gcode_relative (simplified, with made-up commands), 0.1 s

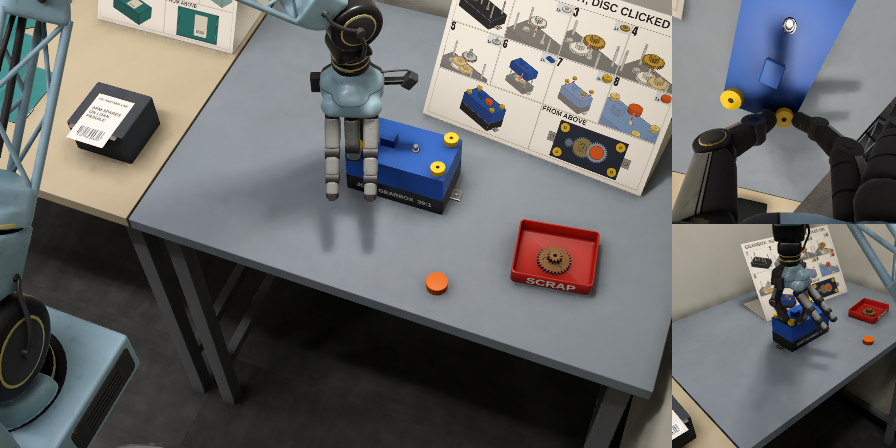R 681 -237 117, 0 1 -100, -94 -33 -1, 18, tips 0 -21 175, 30 125 157, 0 20 178, -30 123 159. Base. Camera -259 -683 1291, 52 28 -80, 39 -92 -6

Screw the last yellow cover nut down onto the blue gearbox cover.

G91 G1 X-0.6 Y0.9 Z-0.3 A0.0 B-0.1 C-10.2 S2.9
